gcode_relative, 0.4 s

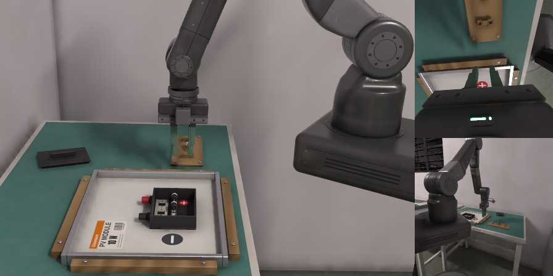R 428 158 799, 0 0 -100, -83 -55 0, 26. Camera -232 1139 1299, 48 -80 -37, -85 -53 3

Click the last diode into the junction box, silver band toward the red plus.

G91 G1 X49.1 Y-87.8 Z-0.3
